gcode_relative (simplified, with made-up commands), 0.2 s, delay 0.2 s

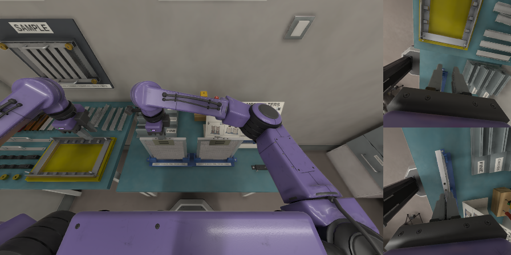R 401 124 1001, 0 0 -100, 100 0 0, 7. L 402 415 1011, 0 0 -100, 100 0 0, 26. Base. Head 0 55. Camera 122 0 1452, 57 0 -82, 0 -100 0

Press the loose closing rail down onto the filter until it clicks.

T1 G91 G1 X0.0 Y0.5 Z-4.7 A0.0 B0.0 C0.0 S8.1
